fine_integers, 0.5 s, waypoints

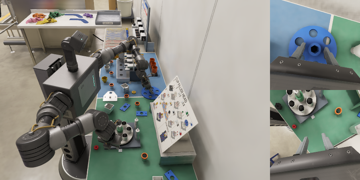R 410 -296 1018, 1 26 -97, 100 -4 0, 46. L 487 447 834, 47 17 -87, 34 -94 0, 64. Base. Camera 648 -809 1869, -19 75 -64, 96 27 3
40974,-29613,101820,-21233,-20425,-2814,4617,48717,44659,83410,-29056,-5106,-7779,6378,0,0,0

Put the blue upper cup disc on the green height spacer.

40971,-29613,101820,-21232,-20424,-2815,4617,48690,44595,82539,-29102,-4985,-7800,2378,0,0,-1
